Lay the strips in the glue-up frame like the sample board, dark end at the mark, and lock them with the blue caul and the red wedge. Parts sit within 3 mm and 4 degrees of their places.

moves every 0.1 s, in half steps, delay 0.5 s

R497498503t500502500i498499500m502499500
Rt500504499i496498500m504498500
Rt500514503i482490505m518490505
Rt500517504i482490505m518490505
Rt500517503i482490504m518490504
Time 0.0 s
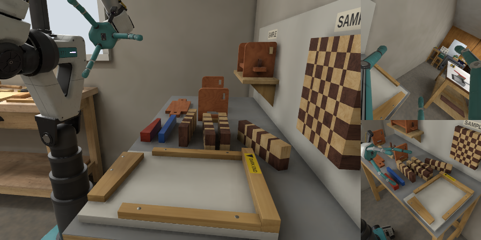C519 R453496394525509404403503475175t500404700i583548700m417548700e423417412

Rt500511501i482489503m518489503
Rt500508500i482489502m518489502
Rt500508500i482489501m518489501
Rt500508499i482490500m518490500
Rt500507499i482490499m518490499
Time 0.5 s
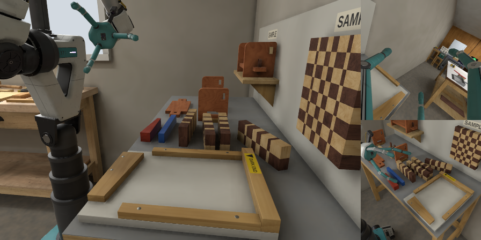C519 R453496394525509404403503475139t500421703i565538704m435538704e423417412

Rt500507499i482490498m518490498
Rt500508499i482490497m518490497
Rt500507498i487492496m513492496
Rt500507498i491495496m509495496
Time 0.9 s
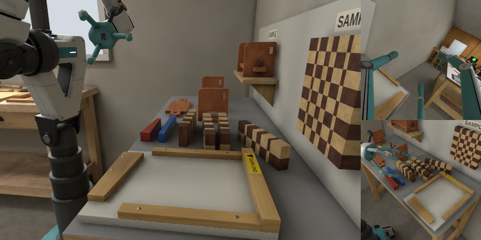C519 R453496394525509404403503475095t500434703i541524707m459524707e423417412

Rt500505498i494496496m506496496
Rt500503499i496498498m504498498
hold
R498496506
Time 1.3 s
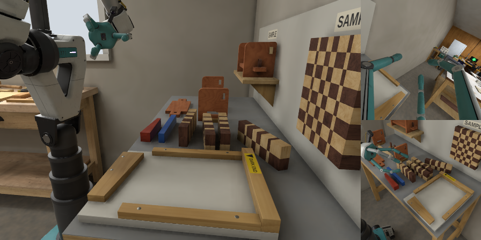C519 R453496394525509404403503475051t500445701i518510704m482510704e423417412

hold
hold
hold
hold
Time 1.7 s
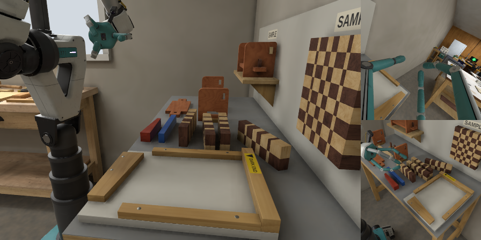C519 R453496394525509404403503475034t500451699i510506700m490506700e423417412

hold
R499502504502500501500
R502506507503498503500
R505510510507498504500
R506514511510496506500
R508520515513496509500
R510526519516496512500e526510473
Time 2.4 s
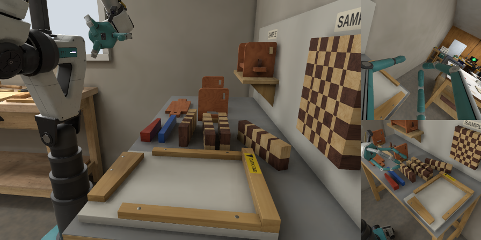C519 R453495394525509404403503475034t500451699i509506700m491506700e423417412

R512532523519494511500e534514466
R513536525522494514500e538518462
R515540529525492517500e539520457
R514542536530492518500e542522452
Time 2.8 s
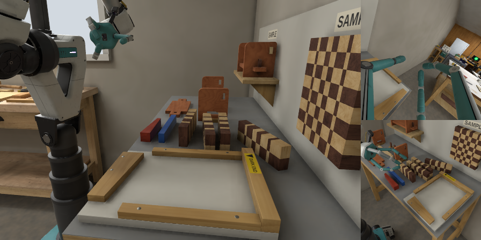C519 R454498395526515405404501473034t500451699i509506700m491506700e424418410

R514544541534492519500e546528447
R515546544535492520500e548532441
R515548547539492523500e549538437
R515548553541492523500e552544434
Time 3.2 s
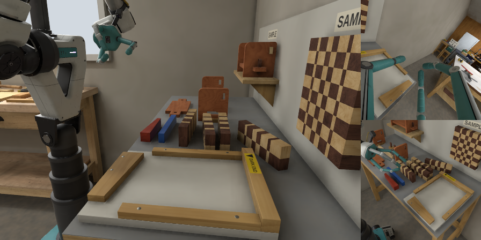C519 R457505399528528408405497470034t500451699i509506700m491506700e431420404

R516544558546492524500e551550428
R515542563548494523500e553558427
R515538566551494523500e551566423
R516534567551494523500e551574420
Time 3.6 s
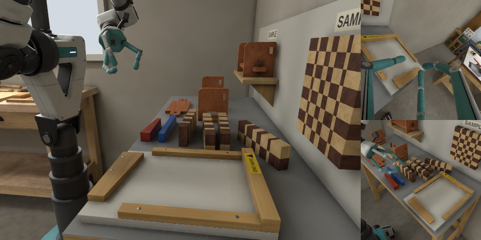C519 R460515407527550418407493464034t500451699i509506700m491506700e439426394

R521528568554496523500e547582419
R523522568557498523500e544592416
R529516567558502521500e539598415
R534510561561504521500e532606411
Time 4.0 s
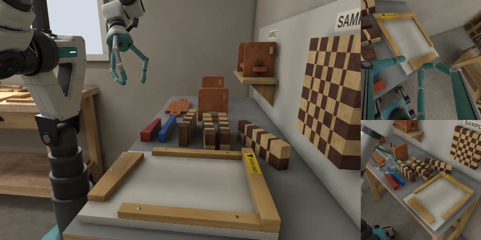C519 R463525418521575437410490458034t500451699i509506700m491506700e448436381

R541504557562506520500e525612416
R546502551562510520500e516618411
R549500545564516521500e510626418
R550500540566522528500
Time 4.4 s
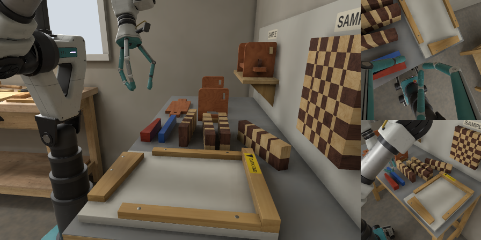C519 R466532432510594467412493453034t500451699i509506700m491506700e456451367

R550502538568530538500
R550500538572540549500
R557494541577554564500e476640439
R573478544581564578500e469630447
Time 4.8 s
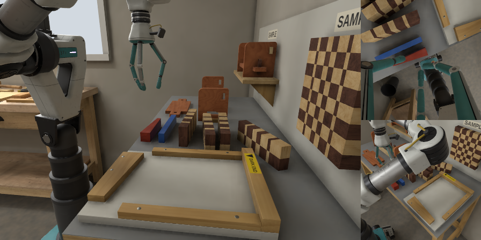C519 R473533445497600505410500455034t500451699i509506700m491506700e460472353

R595462540578570584500e467612458
R621444531574572583500e471588470
R646430518568572577500e477566480
R666422503562574572500e484544488
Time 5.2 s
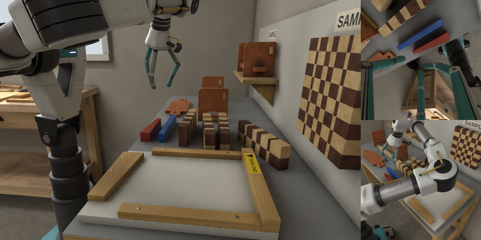C519 R481532454479585548404492473034t500451699i509506700m491506700e458496341

R682420485557574568500e490526494
R688424472552572566500e495508496
R683436463546568566500e502496501
R670456465539562571500e509484508
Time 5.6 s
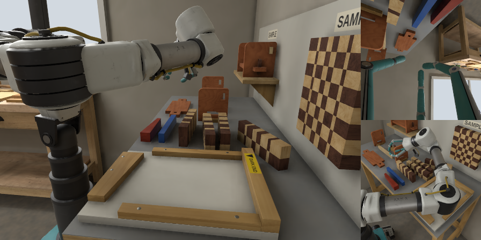C519 R499522463477539589413450500034t500451699i509506700m491506700e454512335

R649478478534554580500e517470514
R618504501532544588500e521462521
R587530528528534599500e526452528
R556554551526528604500e527440534
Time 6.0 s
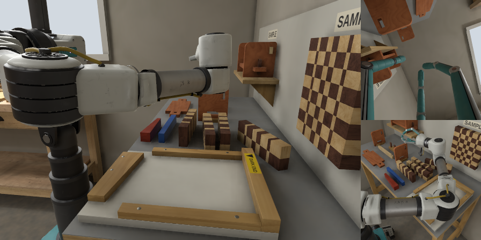C519 R534506460512503599445417509034t500451699i509506700m491506700e453514335

R532572567522524609500
R514586570516524607500
R506590561510528601500
R509586539501532588500
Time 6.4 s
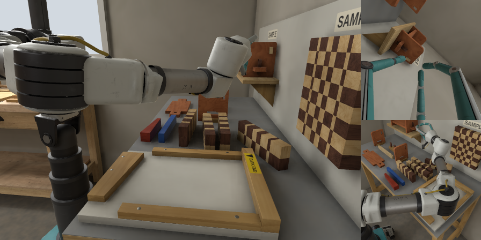C519 R562503455543496590494400498034t500451699i509506700m491506700e457507339

R519568511488536569500e518412555
R534540485475536547500e514422551
R539512467465530528500
R539490455460520516500e505450536
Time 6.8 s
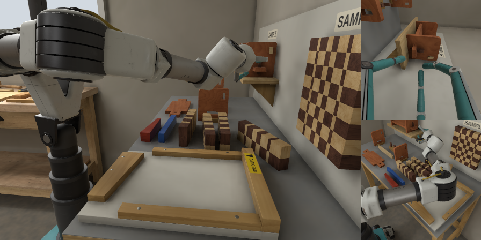C519 R569518465552516584555419481034t500451699i509506700m491506700e462495347

R533474447458512509500e508474528
R519476445461502511500
R507482443467496514500e504498511
R493492444475492520500e506506508
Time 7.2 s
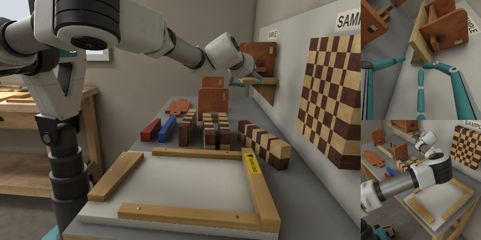C519 R575532465557543570578445471034t500451699i509506700m491506700e465482356

R479504445482492527500e505518497
R468514448491492532500
R455524454496490536500
R449528458501490538500
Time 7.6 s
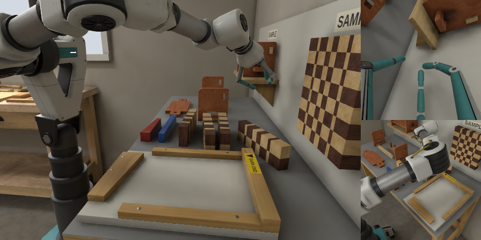C519 R581530454557562554580444479034t500451699i509506700m491506700e466478359

R442528463506492539500
R441528467510492540500
R440524472511492539500
R442522476513492537500
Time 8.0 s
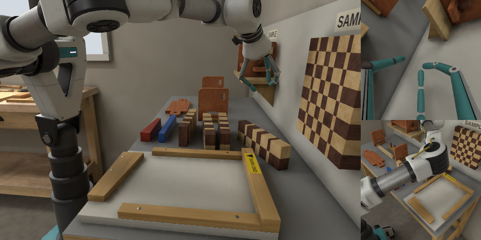C519 R576532443543575550589457489034t500451699i509506700m491506700e466481358

R445516479512494535500
R449512482514494530500
R455508488512494526500
R461506490510494522500e504516501
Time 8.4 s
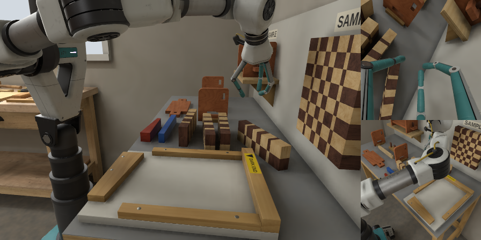C519 R564538437521580556598480492034t500451699i509506700m491506700e466485356

R467502492508494518500e502508501
R474500493507496514500
R481498497505498510500
R489498498
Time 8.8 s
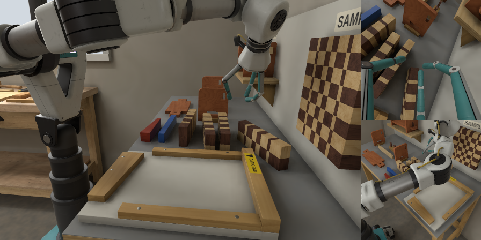C519 R553541433503578563600500495034t500451699i509506700m491506700e466490353

hold
hold
hold
R496514507
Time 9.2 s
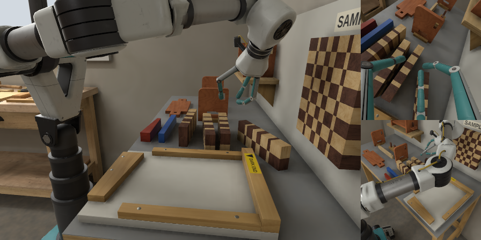C519 R547541431493574567599511499034t500451699i509506700m491506700e465491352

R494532510500498500500
R488556516
R487570518502498501500
R488572516
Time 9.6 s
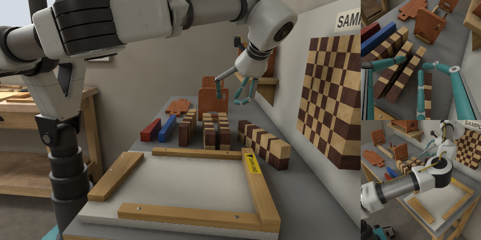C519 R546541431492573568599513499034t500451699i509506700m491506700e465491352

R492566512e500534500
R493558508e502524501
R496552505e505526504
R497542503e505526504
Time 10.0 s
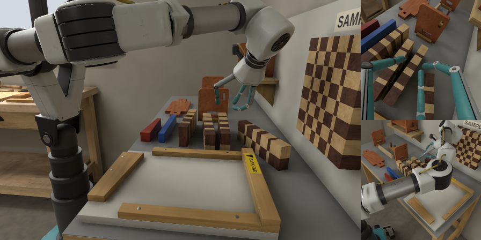C519 R545550433491573568599513500034t500451699i509506700m491506700e466496352

R499532502
hold
R497506503
hold
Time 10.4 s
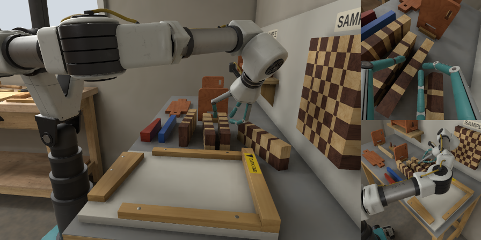C519 R544561434490573568599513500034t500451699i509506700m491506700e466501351

hold
hold
Rt500503500i498498500m502498500
Rt500505500i496497500m504497500
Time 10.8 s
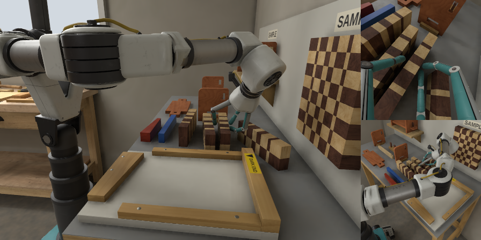C519 R544566434490573568599513500034t500451699i509506700m491506700e466504351

Rt500505500i496497500m504497500
Rt500505500i495498500m505498500
Rt500505500i496498500m504498500
Rt500505500
Rt500505500
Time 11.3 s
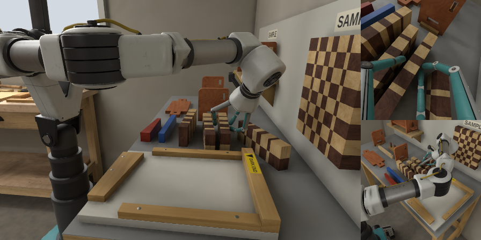C519 R544566434490573568599513500029t500454699i507504700m493504700e466504351

Rt500505499i491496496m509496496
Rt500517496i477488488m523488488
Rt500528493i465481479m535481479
Rt500530492i462479477m538479477
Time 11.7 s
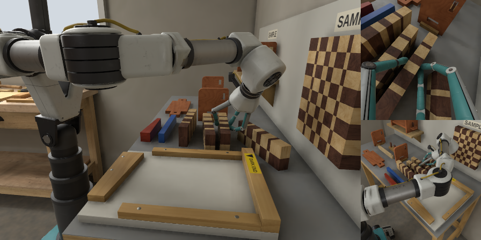C519 R544566434490573568599513500021t500460699i505502701m495502701e466504351

Rt500530492i462478476m538478476
hold
hold
R497488503
R496474499497496500500
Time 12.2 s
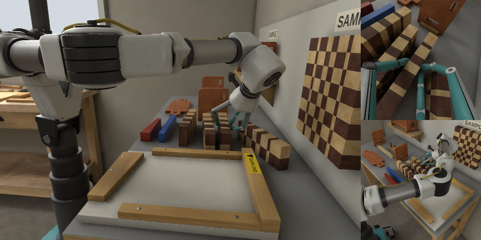C519 R544566434490573568599513500017t500464698i503502699m496502700e466504351

R491446495496486499500
R483424486493474499500
R474416478487458500500e522450554
R467424468482444500500
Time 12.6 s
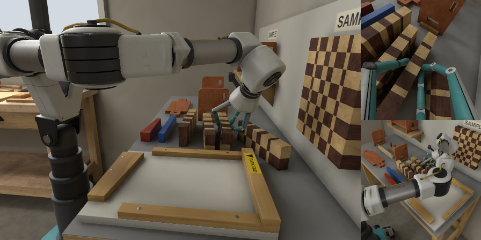C519 R544566434490573568599513500016t500465698i503502699m497502700e466504351

R461438466477436496500
R458454463476430495500t500528493
R455464461474428491500
R455466461474428488500e506458539
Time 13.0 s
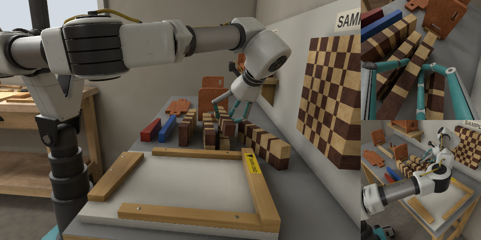C519 R541555431482576563598513513016t500465698i503502699m497502700e468498355

R456468459473428482500e497450516
R459470459474428481500e487436500
R460480458480428480500e482436490
R463492457484428481500e474440478
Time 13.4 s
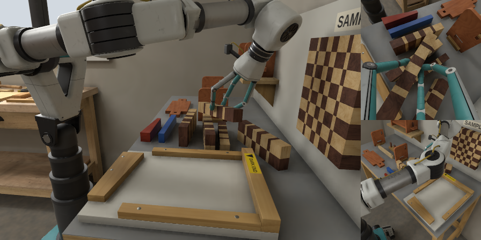C519 R533547423463584540585514550016t500465698i503502699m497502700e472490367

R465504454491428487500e474450475
R471510451495426490500e476470469
R477518451497426497500e482490472
R482520450499426504500e489492482
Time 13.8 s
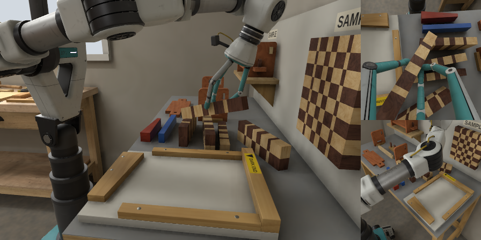C519 R526543413463592509557515581016t500465698i503502699m497502700e469479367

R488520450498428511500e495494496
R492520451497428516500e499486510
R497522452494428522500e503482527
R499520452492428525500e505484531
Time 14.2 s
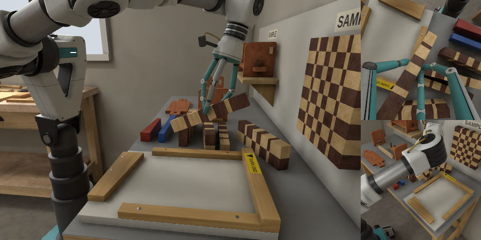C519 R521545403470595490517516597016t500465698i503502699m497502700e465472361

R504520453489430525500e511500528
R505520451487430521500e508510509
R506522450487428518500e505514497
R508522448485428514500e497512482
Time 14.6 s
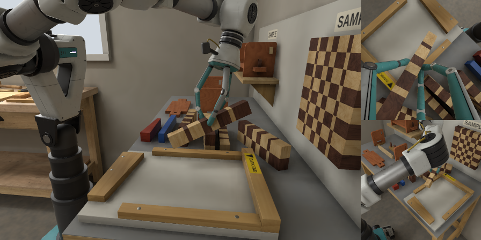C519 R520549392470592475471516594016t500465698i503502699m497502700e464470362

R510522448485426511500e491506474
R512520447487426509500e483502462
R512520447489428506500e475500449
R510518448492434503500e467498440
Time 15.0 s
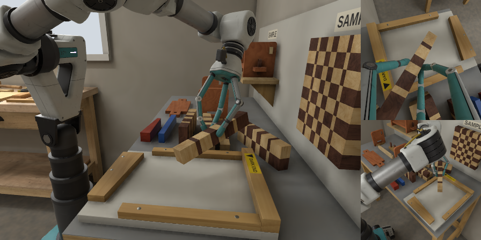C519 R521553381473585456431515571016t500465698i503502699m497502700e465470364

R507514461494448500500
R504508474497464500500e480512456
R502502489497480500500e486512470
Re495510485
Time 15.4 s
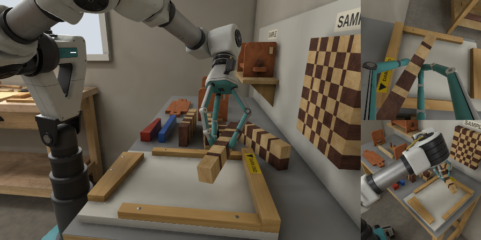C519 R524557370491580441406513532016t500465698i503502699m496502700e462470358

hold
hold
R500508503503502503500
R502522501506504508500
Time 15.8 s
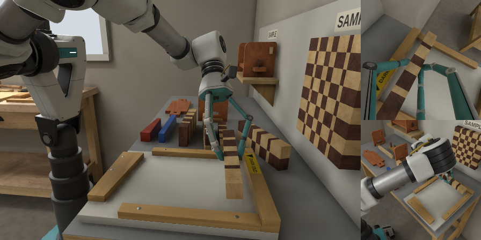C519 R527559364507579438401513506016t500465698i503502699m496502700e458471350

R502530501
R500530503
R497522497
R497514492
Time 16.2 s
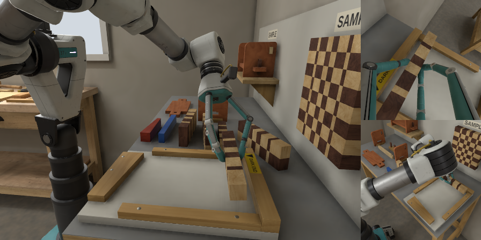C519 R527560364507579439401513505016t500465698i503502699m496502700e458471350

R498512493494500500500
R497516500489500501500
R499518507486500501500i463478477
R499518507487500500500
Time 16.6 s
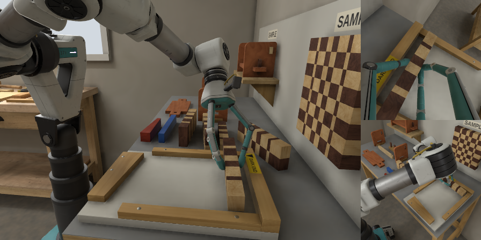C519 R527566364503580440401509507016t500465698i503502699m496502700e460475350

R499510507492500501500
hold
hold
hold
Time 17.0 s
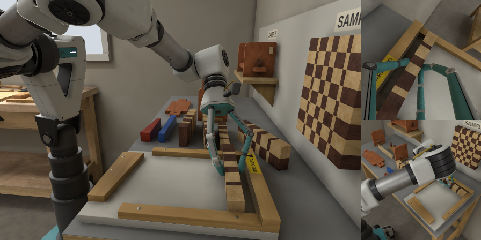C519 R527569363503577436401509506016t500465698i503502699m496502700e462477352

R497500503t500486500i507504500m494504500
Rt500483501
Rt500481501
Rt500493501
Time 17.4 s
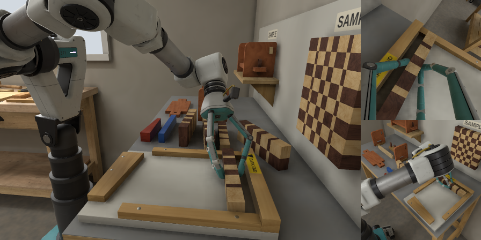C519 R527570363503575434401509506016t500465698i503502699m496502699e463478354

Rt500501500
Rt500505500
Rt500509500
Rt500504500
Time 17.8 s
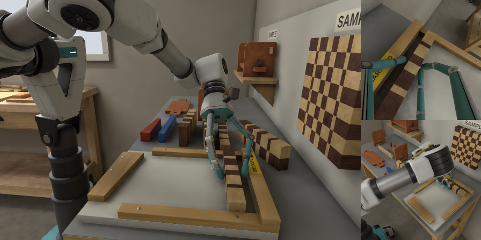C519 R527570363503575434401509506034t500450699i509505699m491505699e463478354

Rt500498500
Rt500495501
hold
hold
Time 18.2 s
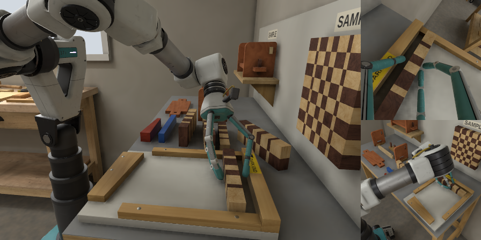C519 R527570363503575434401509506032t500455699i510506699m491505699e463478354

hold
R497486500499500492500
R498478499497500485500
R500478497497500479500
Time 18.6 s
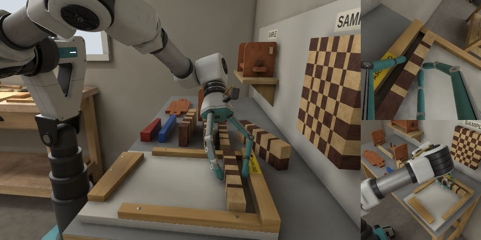C519 R527570363503575434401509506034t500451700i510506699m491505699e463478354

R503486500497500479500
R513494500497500485500
R521496500
R526498501500500497500m500498500
R526498501e508504512
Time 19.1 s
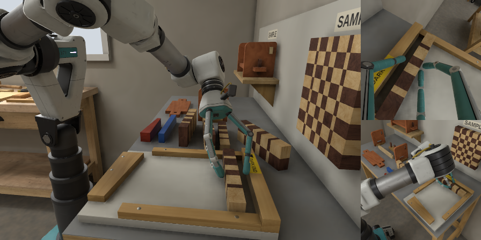C519 R527568363508574433402516506034t500451700i510506699m491505699e462476352

R520498501m500497500
R514496499
hold
hold
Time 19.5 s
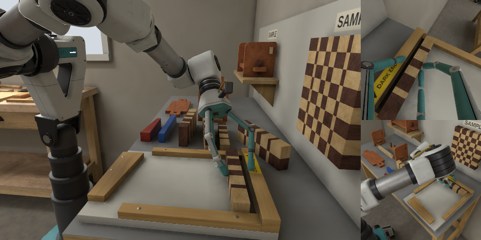C519 R531567362513572432403523506035t500451700i510506699m490506700e462477352

Rm501496499
Rm501495498
Rm501494498
R499498502m501493498
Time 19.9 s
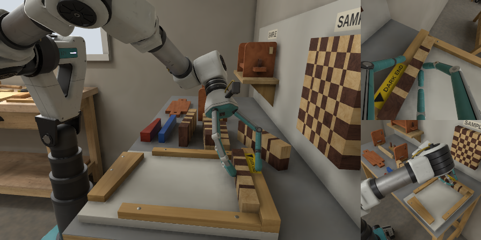C519 R534567362513572432403523506035t500451700i510506699m490506700e463477353

R492498503
R483496504m501492499
R482484506m502493499
R486472507500504500500m502498500
R494462513502514501500m500504501
R499458523503528503500m499506501
R505466536505546504500
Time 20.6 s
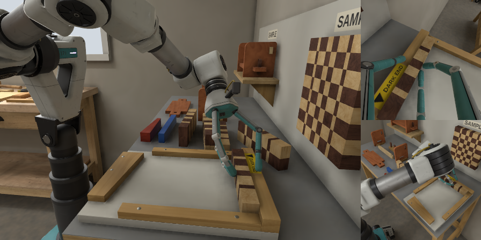C519 R533567362513572432403523505034t500451700i510506699m490504699e462477353

R506478548507562504500
R508488555512572505500m499501500e548532589
R505490555514574502500
R505488552518574497500e530512579
